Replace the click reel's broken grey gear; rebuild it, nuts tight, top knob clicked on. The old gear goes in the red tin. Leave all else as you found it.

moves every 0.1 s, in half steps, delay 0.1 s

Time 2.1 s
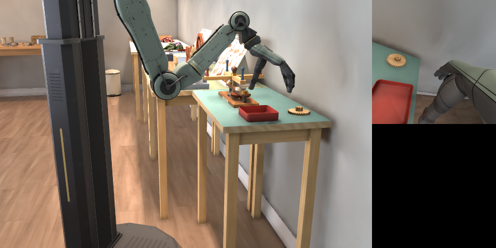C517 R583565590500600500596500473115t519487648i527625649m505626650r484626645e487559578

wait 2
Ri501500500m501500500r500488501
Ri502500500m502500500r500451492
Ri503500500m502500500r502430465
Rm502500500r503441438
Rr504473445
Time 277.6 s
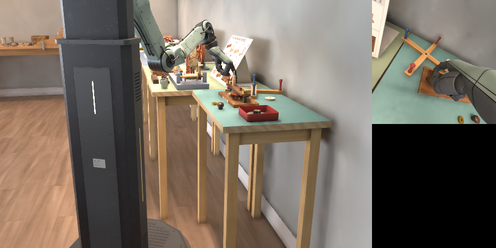C517 R547579716483598503597517482000t541593614i539638643m507549577r487545571e478548650

R484500488i499494503
R479500493
R477500500
R476500505i500493502
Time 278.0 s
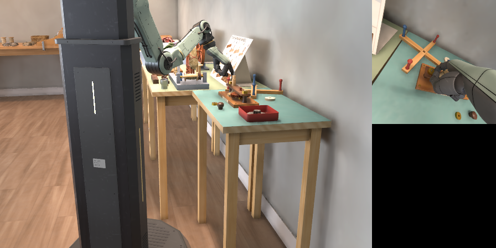C517 R543579713483599503597517482000t541593614i537637643m507549577r487545571e475550648

R479500514i501492503
R483500521
R491500526i503495502
R498500530i504496501
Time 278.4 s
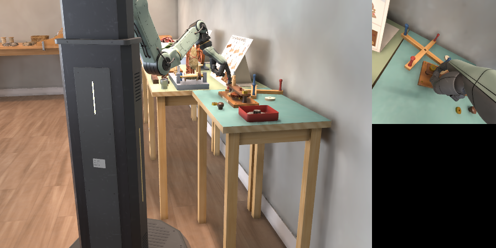C517 R540579715484599503597517481000t541593614i533632645m507549577r487545571e474550649

R506502529
R514502525i506502499
R519500515i505503499
R523498508i505505498
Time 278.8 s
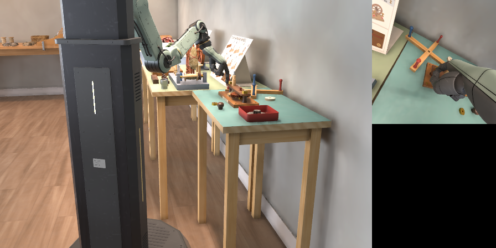C517 R540580720483599503597517481000t541593614i536624647m507549577r487545571e476548652

R525498501i503507498
R525500493i501506498
R519502486i501506498
R515500481i498507498
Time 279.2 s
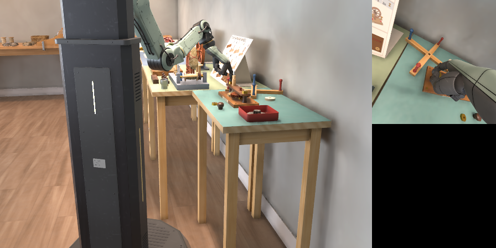C517 R545579721483598503597517483000t541593614i542628646m507549577r487545571e478546653

R508500477i496504499
R502500477
R494500479i497500500
R487500483i497499500
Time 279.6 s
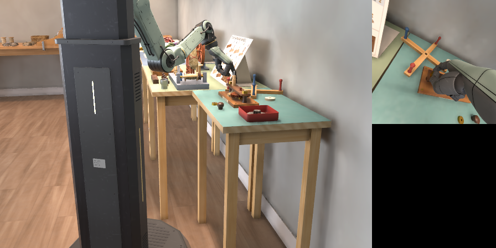C517 R547579716483599503597517482000t541593614i539636644m507549577r487545571e478548650

R482500487i497498501
R479500492i498496502
R477500500i499495502
R477500507
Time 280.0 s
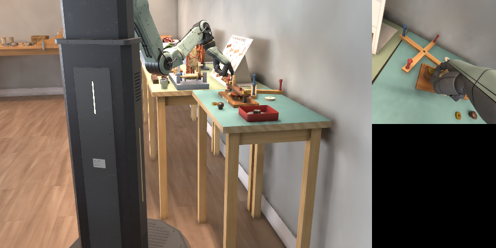C517 R543579713483599503597517482000t541593614i535635644m507549577r487545571e475550648

R481500514i502495502
R485500521
R493498525i503498501
R500498527i504498500
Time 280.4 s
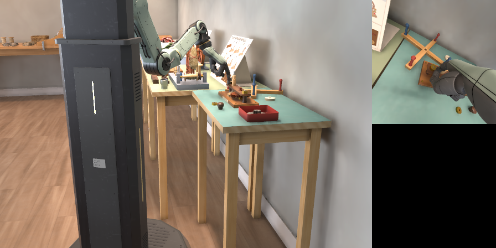C517 R539580715483599503597517481000t541593614i532631646m507549577r487545571e474550649

R508500527
R515500523i505502499
R521500515i505504498
R525498507
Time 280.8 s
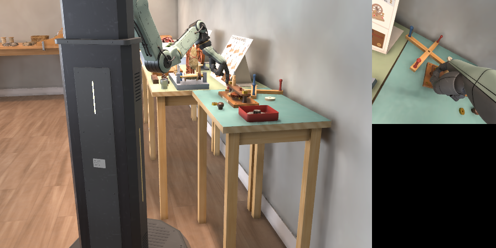C517 R540579720483598503597517482000t541593614i535624647m507549577r487545571e476548652

R525498501
R526500495i501507498
R523500485i500508498
R517500480i500507498
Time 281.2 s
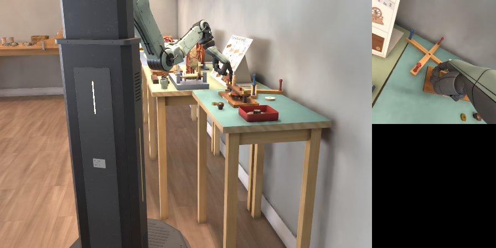C517 R545579721483598503597517483000t541593614i541627646m507549577r487545571e478546654

R510500476i499507498
R503500474i498505498
R495500476i497502499
R488500481i496499501
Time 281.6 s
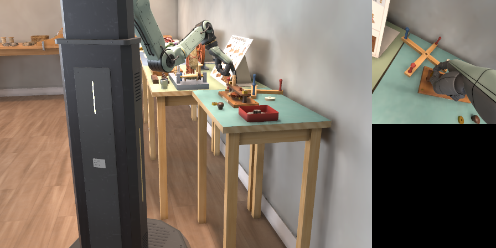C517 R547579717483598503597517482000t541593614i541636643m507549577r487545571e478547651

R482500487i497498501
R479500493i498496502
R479500500i499495502
R478502504i499494503
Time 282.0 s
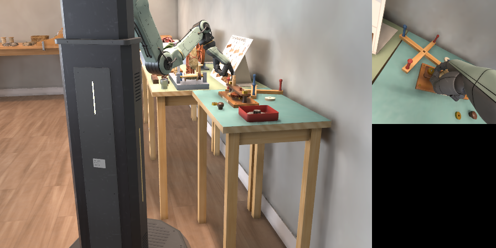C517 R544579713484599504597517482000t541593614i537638643m507549577r487545571e476549648

R485500506i500493503
R493500504i501492503
Ri502493502
Ri503494502
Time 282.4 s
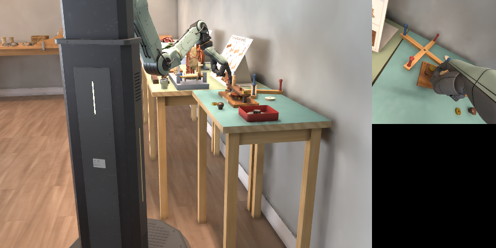C517 R541579714484599503597517481000t541593614i535633645m507549577r487545571e475550648

R499500504
R495500512i503500500
R491500519i504501500
R493500525i505501499
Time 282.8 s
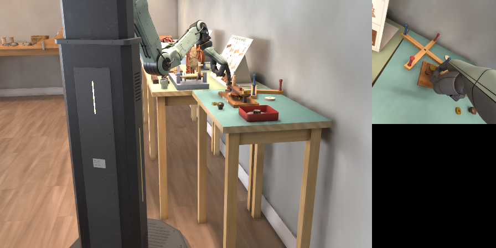C517 R540579715483599503597517481000t541593614i534628647m507549577r487545571e474550649

R500500527
R507500525i505503499
R514498519i503505498
R518498513i502506498
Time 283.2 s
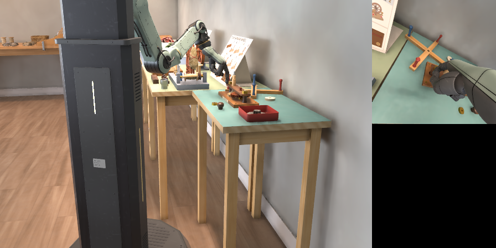C517 R539580719483599503597517482000t541593614i538625647m507549577r487545571e475548651

R523500508i501507497
R525500501i500508497
R525500493i500508497
R521500486i499506498
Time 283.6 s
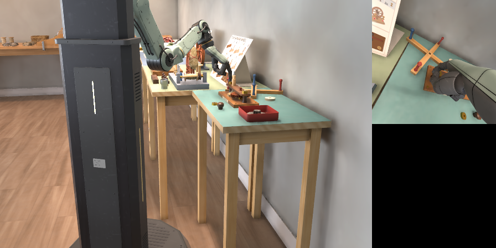C517 R544579722483598503597517483000t541593614i541629645m507549577r487545571e478546654

R515498481i498504499
R507500479i497502500
R500500477i496500500
R494500479i498497501
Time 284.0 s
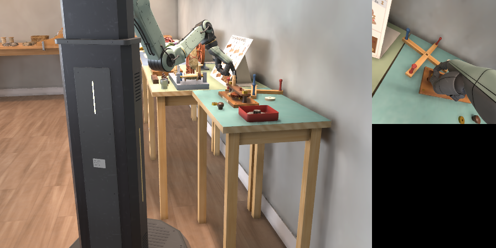C517 R547579717483598503597517482000t541593614i539637643m507549577r487545571e478547651

R489500482
R483500486i499495502
R479500492i499495502
R477500500i500494502
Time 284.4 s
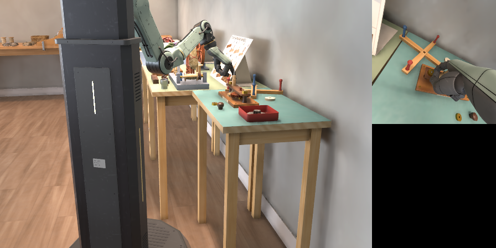C517 R545579713483599503597517482000t541593614i536635644m507549577r487545571e476549648

R477502507i501494502
R479500514i502494503
R483500521i502494503
R491500526i503496502
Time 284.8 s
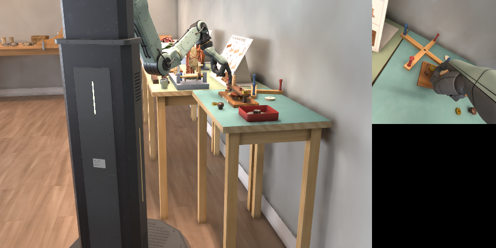C517 R540579714483599503597517481000t541593614i533632645m507549577r487545571e474550649

R498500528i504497501
R508502527i505498500
R515500523i504499500
R519498515i504501499
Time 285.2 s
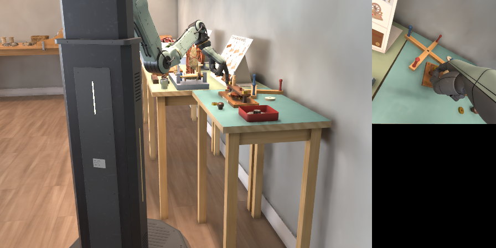C517 R540580720483599503597517482000t541593614i536624648m507549577r487545571e476548652

R521498508i504507498
R523500500i501508497
R523500493i500506498
R519500486i499505498
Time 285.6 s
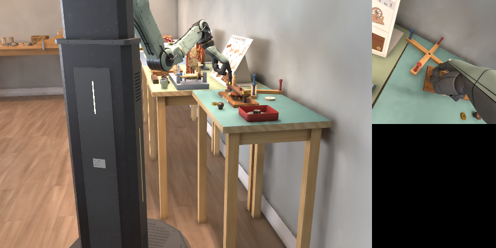C517 R544579721483598503597517482000t541593614i540627647m507549577r487545571e478546654

R515500481i499506498
R507500475i498506498
R500500473i497503499
R493500477i496500500
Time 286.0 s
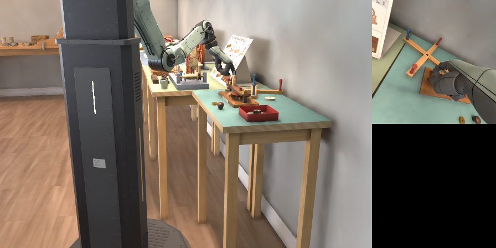C517 R547579717483598503597517483000t541593614i541635644m507549577r487545571e478547651

R487500483i495498501
R482502487i496497501
R479502492
R477500500i500496502
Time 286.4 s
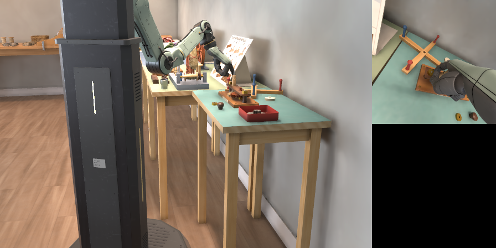C517 R545579714483599503597517482000t541593614i536636644m507549577r487545571e477549648

R477500507i501496502
R481500514
R485500521i502495502
R493498525
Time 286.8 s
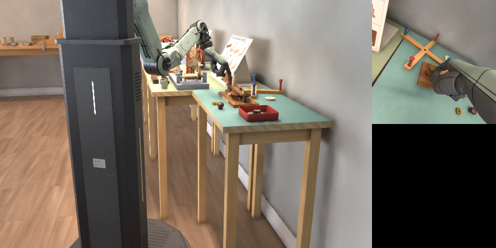C517 R540579715483599503597517481000t541593614i532634645m507549577r487545571e474550649

R500500527i504496501
R506500527
R514502525i506502499
R515502525i506503499
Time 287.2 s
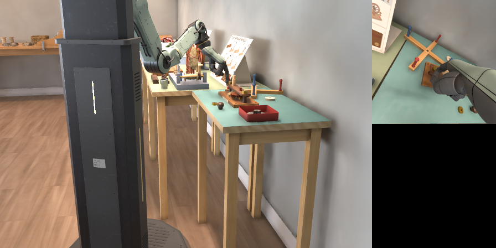C517 R539579720483599503597517481000t541593614i533625647m507549577r487545571e475548652

R513498523i507504499
R506490515i505507498
R501484504i499504499
R500478500i497502499
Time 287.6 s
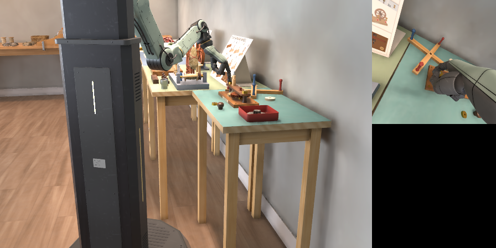C517 R541578723483598503597517482000t541593614i540631646m507549577r487545571e477546655

R500476500
hold
R500496500
hold
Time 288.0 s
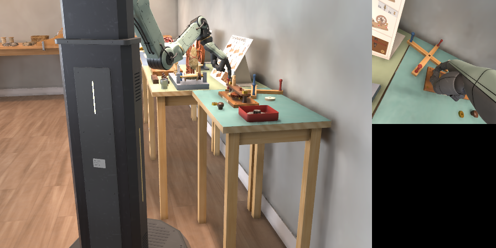C517 R542575723483599503597517482000t541593614i537632645m507549577r487545571e478545656

hold
Rt500498502i499500500
Rt499482518i494499502m500500502
Rt492446536i488496503m500501506r500501503
Rt484414533i489494503m501502509r500502505
Rt484421517i491494502m501501507r500503507
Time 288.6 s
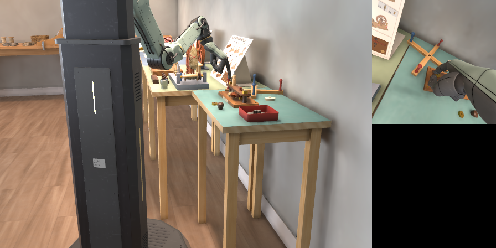C517 R542575723483599503597517482000t540574633i531631647m507549579r487545572e478545656

Rt485445499i493497501m501502506r500502505
Rt492473495m500502504r500502504
Rm500502503r500501502
hold
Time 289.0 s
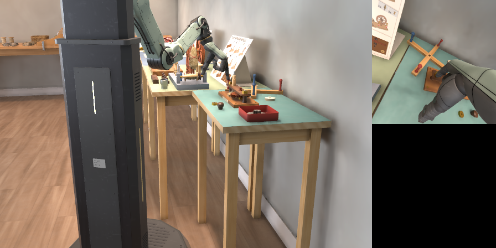C517 R541575723483599503597517482080t520489648i520624649m508552589r487548579e478545656

R502500501500498500500t500505501i500498501
R506500500498490499500t500510501i500494501
R512498499493480498500t500512501i500491501
R516500497491470496500t500511500i500490500
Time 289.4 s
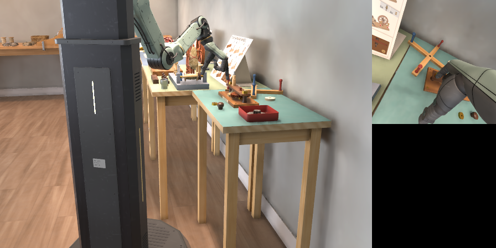C517 R542575723483599502597517485075t520493649i520620650m508552590r487549580e478545656

R518500499490466495500t500510500i500490500
R518500497490466495500t500511500i500490500
R518500497490466495500t500510497i500490498
R518500497490464493500t500511490i500490492
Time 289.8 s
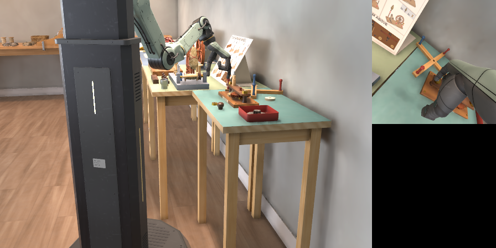C517 R547574722488599489599513511051t520508649i520605650m508552590r487549580e479545655

R516500497491464492500t501510483i501490486
R516500497491466492500t502508483i502491483
R517500495491466490500t502507489i502491488
R517500495493464490500t501508496i502491495
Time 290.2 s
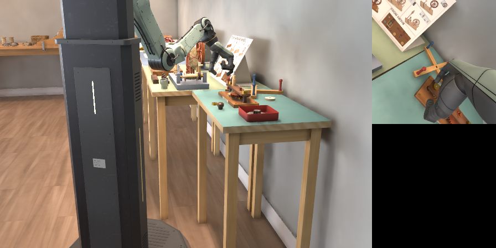C517 R550574721497598481594510534032t521521633i521592636m508552590r487549580e479546653

R517500495495464491500t500506499i500497499
R515500496495466491500t500501500i500497500
R515500496495466489500
R517502495495466489500t500501500
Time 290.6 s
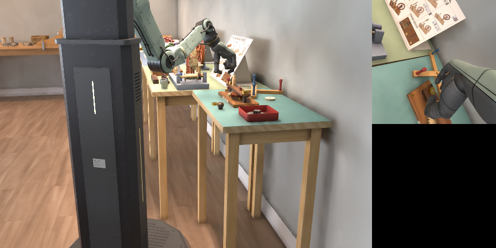C517 R555574720510597476581506558022t522528629i522585631m508552590r487549580e478548649

R517500495497466488500t500501500i500499500
R515500494497464488500t500500499
R516502491497464488500t500501500
R517500493499466488500t500503499i500496499m500500499r500500499
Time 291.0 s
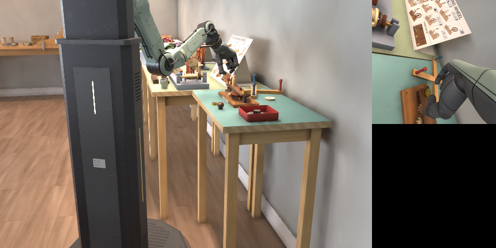C517 R560574719527594478560502580021t522528628i523583630m508552590r487549580e478551643

R517506493501468487500t500500501i500499500
R513522494501472489500t500501500i500501500m500501500r500499500
R509532495500480494500m500500501r500500501
R503538497499490498500r500500501
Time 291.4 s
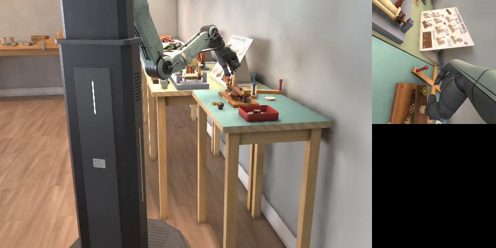C517 R563577718539591485540498591019t522529629i523582630m508553589r487548579e476553638

R502536499
R500528500
R500518500502500499500
R500510500
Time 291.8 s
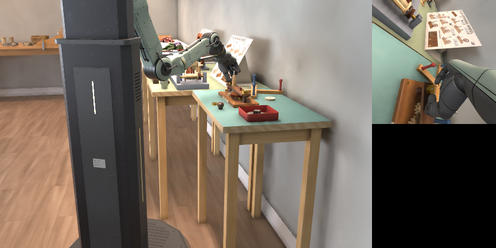C517 R564584718540591486538498592019t522530628i523583630m508552590r487548580e476554637

R500506500
hold
hold
hold
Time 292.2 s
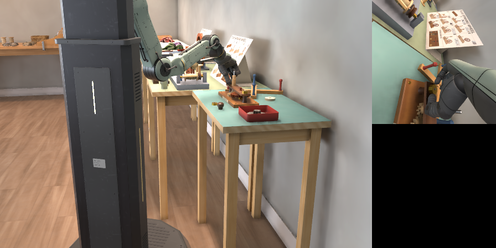C517 R564585718540591487538497592019t522530628i523583630m508552590r487548580e475554637

R499502498t500502500i500498500
R499502498498500499500t500505500i500495500
hold
Ri501495500
Ri501495500
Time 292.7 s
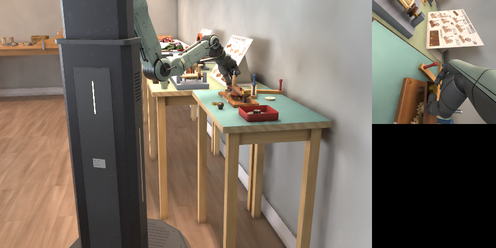C517 R564586718540590486538498592012t522534629i523578630m508552590r487548580e475554637

Rt500496500i501495500
Rt500500499i500498499m500500499r500500499
R500502500500502500500t501507497i501492496m500500497r500500497
R499500498500508500500t501514495i502487493m500499496r500500496
R499500498500514500500i502488494m500500496
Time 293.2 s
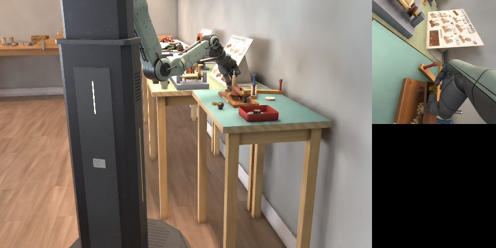C517 R564586718540590485539498592010t522535628i524575630m508552588r487549578e475554637

R500500500500532500500t501510496m500500496r500500497
R498498501500550500500t501511496i502488494m500500496r500500497
R498498499500560500500t502514494i503485493m500500496r500500497
R500498500499564498500m500500496r500501497
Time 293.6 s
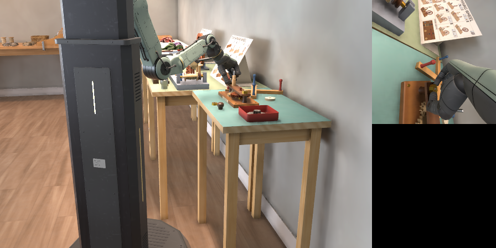C517 R564586717534591474564498577008t521536628i524575630m508552583r487549574e475552643

R500498500499566498500t503514494m500500496r500501497
R500500500500568500500
R500500500500570500500m500501497r500501497
R500500500499570498500
